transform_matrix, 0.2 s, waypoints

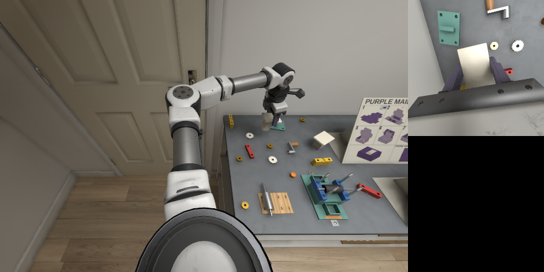R 786 -306 156, 9 -19 -98, -99 -13 -6, 55. Base. Head 0 50. Camera 247 0 671, 64 0 -77, 0 -100 0
matrix: 0.116 -0.989 0.086 0.786 -0.974 -0.131 -0.187 -0.306 0.197 -0.062 -0.979 0.156; gripper: 0.055
base: 0.000 0.000 0.000
head: 0.001 0.874

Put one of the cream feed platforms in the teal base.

matrix: -0.130 -0.991 0.010 0.750 -0.978 0.127 -0.165 -0.333 0.163 -0.031 -0.986 0.164; gripper: 0.045
